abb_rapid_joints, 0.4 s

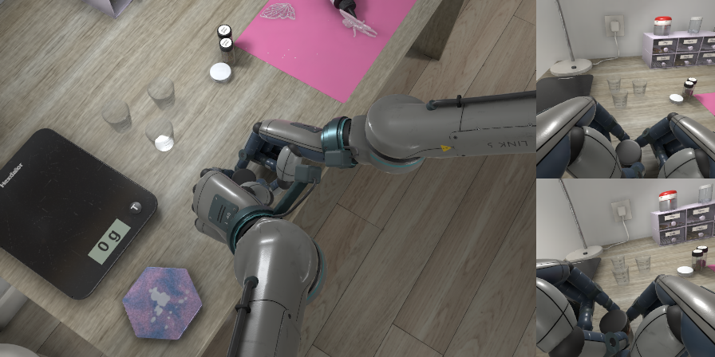R joints 67 1 68 37 12 -7 -37, 674 131 19, -1 76 -65, 100 3 2, 11, tips 14 21 122, 16 63 122, 7 32 70, -8 29 65, -17 31 57. L joints 72 43 75 84 11 41 -60, 666 136 43, 30 -50 -81, -86 -52 1, 12, tips 17 -26 121, 15 -71 123, 6 -36 86, -8 -31 78, -18 -32 70. Torso joints 816. Camera 392 276 745, 34 -22 -92, -59 -81 -2
T_ROB_R: MoveAbsJ [67.0,1.4,68.0,37.2,11.9,-7.0,-37.4], vmax, fine, tool0;
T_ROB_R: g_MoveTo 11.4;
T_ROB_R: Set_thumb [14.5,21.2,122.4];
T_ROB_R: Set_index [15.7,62.6,122.3];
T_ROB_R: Set_middle [7.0,32.5,70.0];
T_ROB_R: Set_ring [-7.9,28.8,64.5];
T_ROB_R: Set_little [-17.0,31.2,56.6];
T_ROB_L: MoveAbsJ [72.2,42.6,75.5,84.4,10.7,40.8,-60.3], vmax, fine, tool0;
T_ROB_L: g_MoveTo 12.3;
T_ROB_L: Set_thumb [17.2,-25.8,121.5];
T_ROB_L: Set_index [14.9,-70.7,122.9];
T_ROB_L: Set_middle [6.0,-35.6,86.5];
T_ROB_L: Set_ring [-8.4,-31.3,77.7];
T_ROB_L: Set_little [-18.0,-32.1,69.9];
Set_torso [816.1];

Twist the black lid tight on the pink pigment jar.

T_ROB_R: MoveAbsJ [67.0,1.2,67.9,36.8,12.0,-7.3,-37.2], vmax, fine, tool0;
T_ROB_R: g_MoveTo 0.0;
T_ROB_R: Set_thumb [16.4,44.1,116.0];
T_ROB_R: Set_index [18.3,45.4,117.6];
T_ROB_R: Set_middle [7.0,32.5,69.9];
T_ROB_R: Set_ring [-8.1,29.1,63.4];
T_ROB_R: Set_little [-16.5,31.0,57.6];
T_ROB_L: MoveAbsJ [88.5,36.8,49.3,73.6,49.5,1.5,-75.9], vmax, fine, tool0;
T_ROB_L: g_MoveTo 0.0;
T_ROB_L: Set_thumb [16.2,-43.6,116.5];
T_ROB_L: Set_index [18.3,-51.2,118.9];
T_ROB_L: Set_middle [7.1,-32.2,79.6];
T_ROB_L: Set_ring [-8.3,-29.8,71.9];
T_ROB_L: Set_little [-16.3,-30.3,63.1];
